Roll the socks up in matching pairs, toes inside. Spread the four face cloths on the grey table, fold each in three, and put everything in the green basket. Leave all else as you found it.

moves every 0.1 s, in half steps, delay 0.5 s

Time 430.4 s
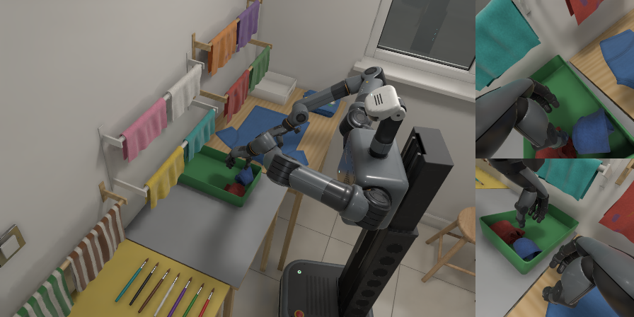C544 R556811585496597474401500516035t517521623i526573625m506573625r485573621e658723609 L518810559500600500591500459045t517484624i526423625m506422624r485422621e547723467

L476472451531488501500t500496500i500502500m500501500
L477474453531488501500t500498500m500502500r500502500
L478478455528490500500t500496500i500502500
L478478455528490500500t501493499i500504500m500503500
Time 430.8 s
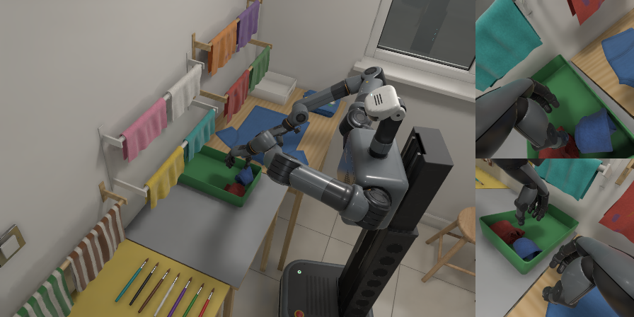C544 R556811585496597474401500516035t517521623i526573625m506573625r485573621e658723609 L517808557499600506592503462045t517484624i526423625m506422624r485422621e546722464

L478478455531488501500t500499500i500501500m500501500r500501500e492520419
L478480455531488501500i500501500m500502500r500502500e497524423
L477482453531488501500e502530423
L478484455529488502500t500501500m500499500
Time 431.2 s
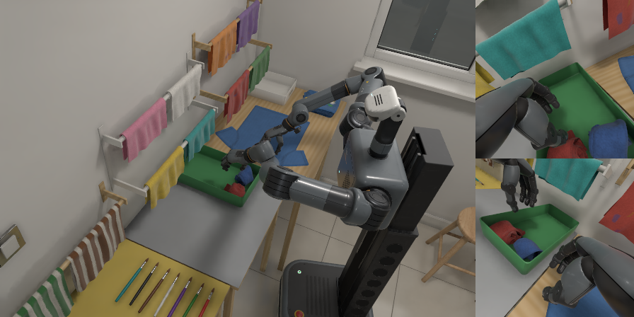C544 R556811585496597474401500516035t517521623i526573625m506573625r485573621e658724609 L512803549497597525595511470040t517481624i526425625m506424624r485424621e542722446

L477484456529488502500i500501500m500501500r500501500
L477486456531488501500t500499500m500500501
L478488455531490501500t500495500i500502500m500502500
L477488456531490501500t500499500i500501500m500501500
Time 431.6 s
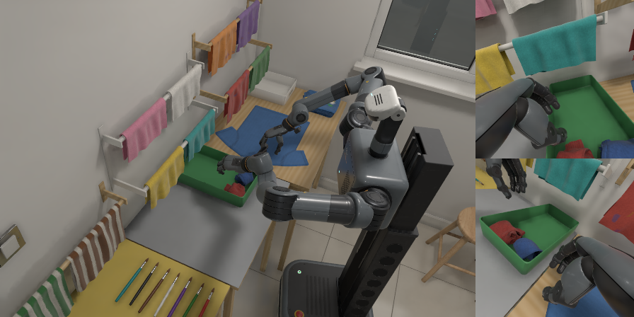C544 R556811585496597474401500516035t517521623i526573625m506573625r485573621e658724609 L507797538492587549597518484037t517480624i526426625m506426624r485426621e541727429

L477490456532488500500t500501500e530570436
L477490456532486500500t500502500m500501500r500501500e536582442
L476490454532486503500e540578449
L477492456532488503500e544576456
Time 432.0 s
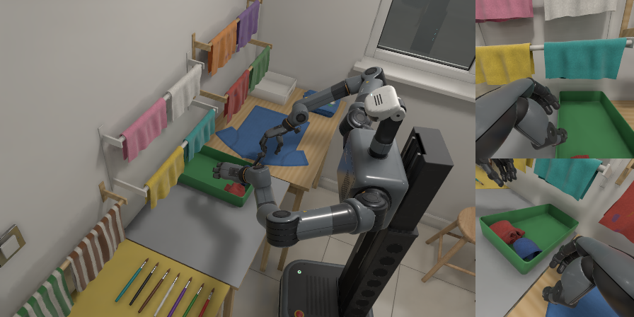C544 R556811585496597474401500516035t517521623i526573625m506573625r485573621e658724609 L502794529486574566598522497034t517477624i526428625m506427625r485427621e544737413

L477492456533488502500e548578463
L476492454533488502500t500499500e552578470
L474494455532488503500e554578478
L475494457532486503500r500501500e556580489
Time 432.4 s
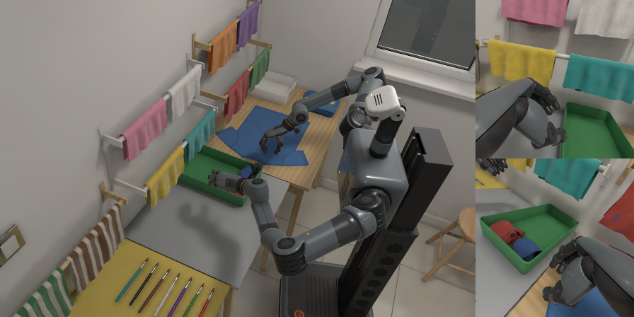C544 R556811585496597474401500516035t517521623i526573625m506573625r485573621e658724609 L497791519478556580597522511034t517479624i526428625m506428625r485427621e552752401

L476496458533486502500i500501500m500501500e564592500
L476496458533488502500i500501500e576606516
L475498457532488503500e587614535
L475500457529486502500e587606551
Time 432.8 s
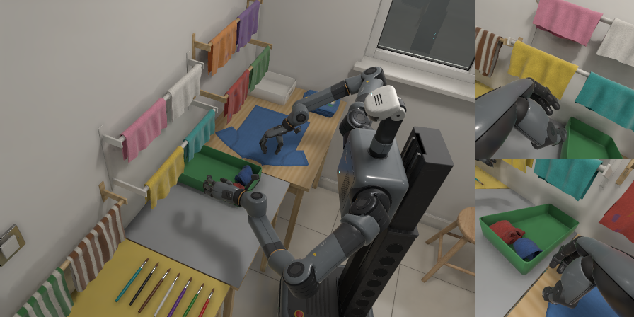C544 R556811585496597474401500516035t517521623i526573625m506573625r485573621e658723609 L491788510470536588595519525034t517478624i526428625m506428625r485428621e563768394

L483502471519490501500e558566540
L493502488e524526518
hold
hold
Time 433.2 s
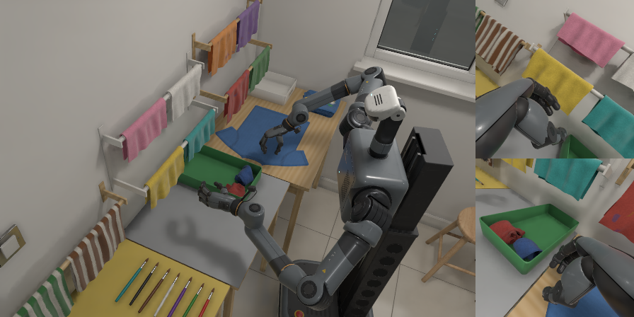C544 R556811585496597474401500516035t517521623i526573625m506573625r485573621e658724609 L486786501462515591592513536033t517478624i526429625m506429625r485429621e578789396

hold
R500498500498500501500
R498496497495502499500
R496494493492506498500
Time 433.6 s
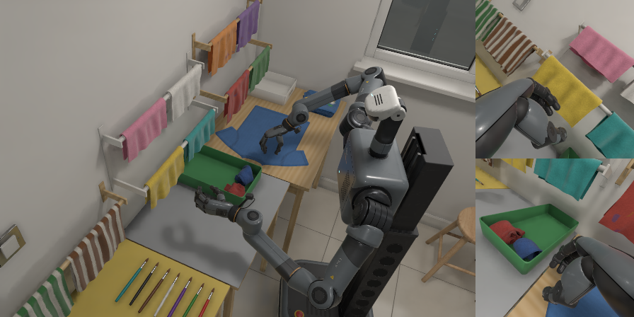C544 R556811585496597474401500516035t517521623i526573625m506573625r485573621e658724609 L485787498459510591591511540033t517478624i526429625m506429625r485429621e586798401

R495490491488510495500
R493486488483514494500e488488503
R491484484477518492500e486484504
R488480479473522493500e488488503
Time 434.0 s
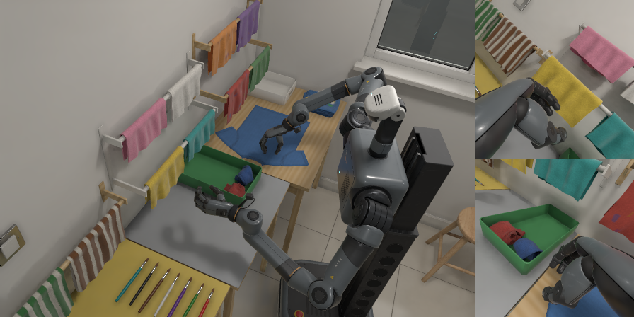C544 R556810585496596473401501517035t517521623i526573625m506573625r485573621e658724609 L485786498459509591591511540033t517478624i526429625m506429625r485429621e586798401

R484474477469524490500e486488504
R482472473462526487500e480488505
R477468469460530486500e480488505
R475466466456532484500e480488505
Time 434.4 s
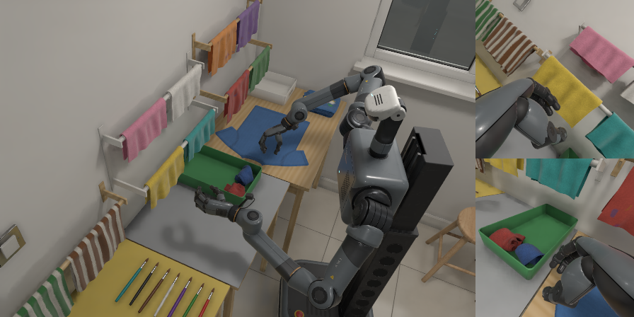C544 R554807581497591458405510528035t517521623i526573625m506573625r485573621e656722610 L485787498459509591591511540033t517478624i526429625m506429625r485429621e586798401

R473462462451534480500e478488506
R470460460445538477500e472490507
R467458459441540474500e472492507
R464456461439540471500e472492507
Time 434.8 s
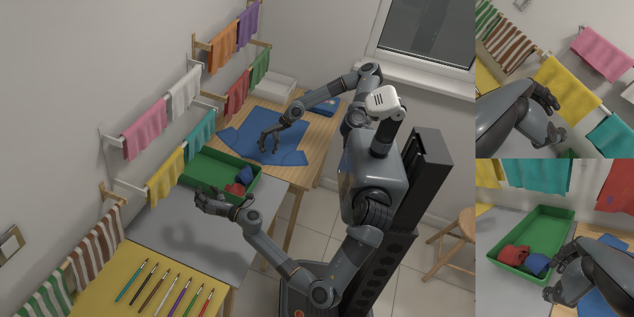C544 R550801575495578438413526541035t517521623i526573625m506573625r485573621e652719611 L485787498459509591591511540033t517478624i526429625m506429625r485429621e586798401

R461454460437540467500e467496507
R458454460432542463500e467500507
R457454462428542459500e467504507
R457456465423542455500e468508509
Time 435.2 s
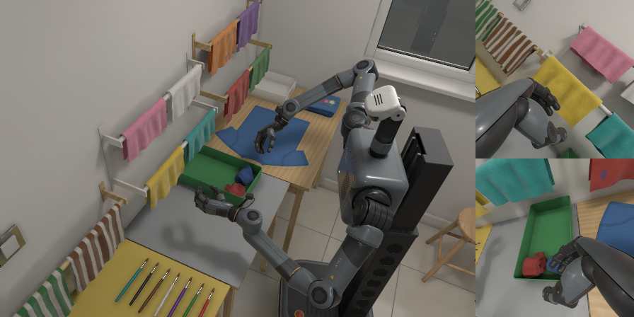C544 R542789564483544412437564544035t517521623i526573625m506573625r485573621e647717612 L485787498459509591591511540033t517478624i526429625m506429625r485429621e586798401

R455458470421542451500
R455462475418540446500
R457464478416536442500
R457468486411534438500e474526511
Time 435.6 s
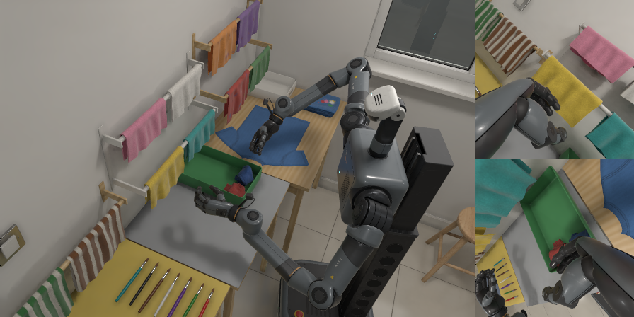C544 R532778555461503408472595515035t517521623i526573625m506573625r485573621e639717614 L485787498459509591591511540033t517478624i526429625m506429625r485429621e586798401

R459474494410532437500e477532509
R461480500400532431500e480536509
R464484505402528434500e483534507
R468492512403524436500e487536505
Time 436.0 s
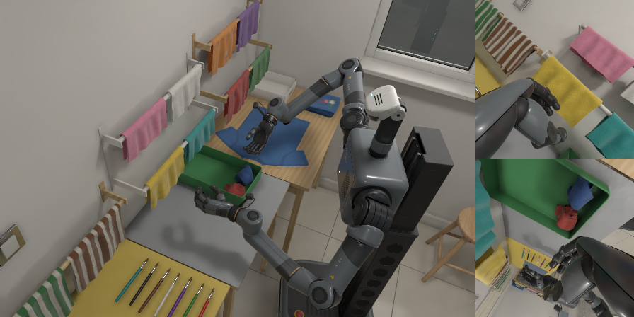C544 R523769551435476428507593463035t517521623i526573625m506573625r485573621e632720616 L485787498459509591591511540033t517478624i526429625m506429625r485429621e586798401

R472498516401520437500e494538506
R475502521399518438500e499540505
R481506527400516443500e499540503
R484510532399516445500e509540504
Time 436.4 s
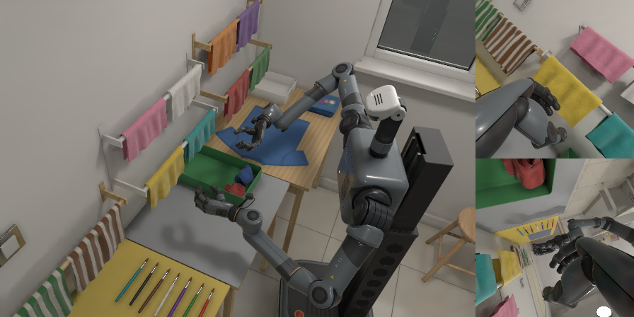C544 R513764552409478464527535410035t517521623i526573625m506573625r485573621e627727618 L485786498459509591591511540033t517478624i526429625m506429625r485429621e586798402

R488512535399514450500e512540500
R493516539401512456500e512540500
R497520543401514460500e516536500
R501522546405514463500e520534498
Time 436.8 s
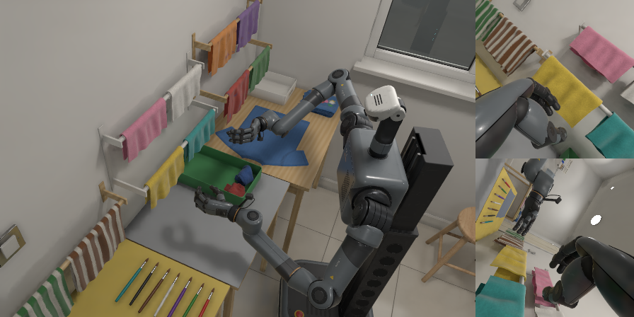C544 R507766558402509484508443418035t517521623i526573625m506573625r485573621e626736619 L485787498459509591591511540033t517478624i526429625m506429625r485429621e586798401

R504524546408514468500e521534497
R507526544412514475500e521532497
R510526545418514478500e523528496
R512526544423514482500e523524496
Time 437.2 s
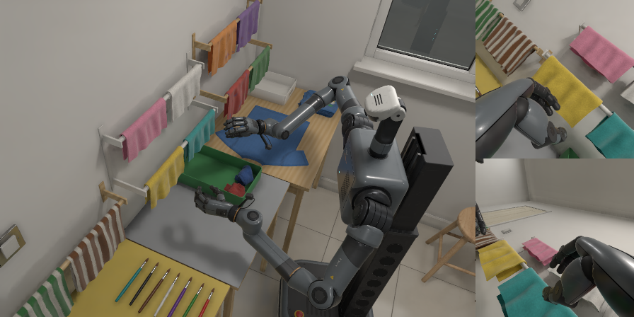C544 R505769565406527478479406472035t517521623i526573625m506573625r485573621e629744619 L485787498459509591591511540033t517478624i526429625m506429625r485429621e586798401

R515526542429516486500e522524494
R518526538435516487500e522520494
R517524534441514490500e520514495
R516522532448514493500e518514494
